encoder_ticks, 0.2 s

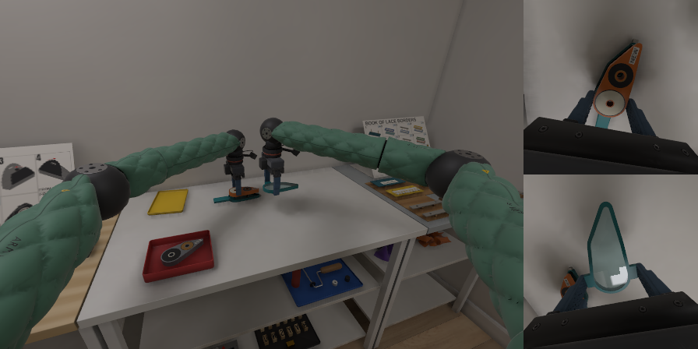R joints 94 38 -89 85 93 -94 -50, 897 -206 107, 0 0 -100, -99 -13 0, 85. L joints 93 3 -96 45 96 -87 -39, 1017 -84 46, 0 0 -100, -99 -14 0, 56. Torso joints 507. Camera 157 -21 500, 89 -18 -41, -20 -98 0
3121,2478,1035,3015,3103,983,1479,85,3107,2077,952,2565,3143,1059,1600,56,507

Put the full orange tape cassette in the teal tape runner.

3121,2478,1035,3015,3103,983,1479,72,3103,2078,952,2566,3140,1062,1600,42,507
